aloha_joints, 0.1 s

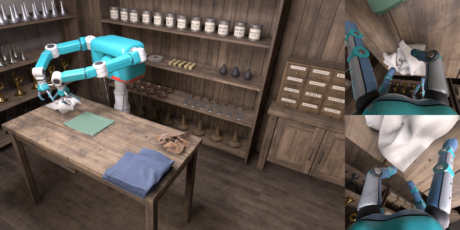R joints 75 45 -81 72 90 -78 40, 539 -254 875, -6 -2 -100, 100 4 -6, 35, tips 0 -24 123, 92 0 112, 0 24 123, -95 0 110. L joints 86 5 -77 35 -72 86 75, 498 -32 914, -30 -18 -94, 80 48 -35, 50, tips 0 32 124, 95 0 109, 0 -32 123, -96 0 109. Torso joints 469. Base. Camera 1404 1549 1774, -71 -50 -50, -59 81 3
[1.503, 0.087, -1.348, 0.608, -1.256, 1.508, 1.308, 0.40, 0.000, 0.032, 0.124, 0.095, 0.000, 0.109, 0.000, -0.032, 0.123, -0.096, 0.000, 0.109, 1.302, 0.786, -1.406, 1.262, 1.567, -1.370, 0.691, 0.28, 0.000, -0.024, 0.123, 0.092, 0.000, 0.112, 0.000, 0.024, 0.123, -0.095, 0.000, 0.110, 0.469, 0.000, 0.000, 0.000]

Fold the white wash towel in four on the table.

[1.458, 0.061, -1.358, 0.599, -1.261, 1.463, 1.327, 0.40, 0.000, 0.032, 0.124, 0.096, 0.000, 0.109, 0.000, -0.032, 0.123, -0.096, 0.000, 0.108, 1.280, 0.770, -1.408, 1.236, 1.561, -1.357, 0.692, 0.28, 0.000, -0.025, 0.123, 0.096, 0.000, 0.108, 0.000, 0.025, 0.123, -0.097, 0.000, 0.108, 0.469, 0.000, 0.000, 0.000]
